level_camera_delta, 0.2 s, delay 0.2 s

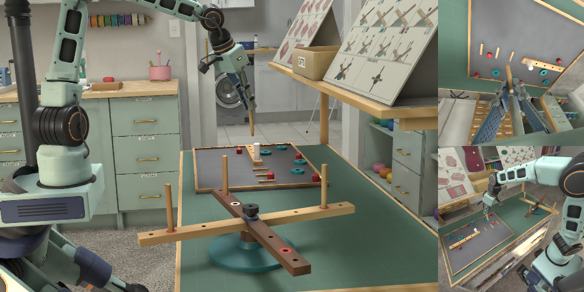R 79 226 1541, 36 90 26, -59 0 81, 10. Base. Camera 1204, -1 22 97, 100 4 0

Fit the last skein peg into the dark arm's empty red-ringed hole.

R504498398500506499490 B500500500
